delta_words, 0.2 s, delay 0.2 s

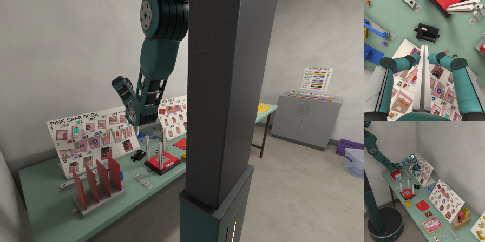R -262 347 881, 0 100 0, -57 0 -82, 12, tips 0 -16 152, 13 8 151, -10 6 151. Base. Camera 559, 0 35 94, 100 -1 0

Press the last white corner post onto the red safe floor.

R left 2 up 1 near 1 tipaway 0 close 12t501513493i489487492m508492494 B487500495
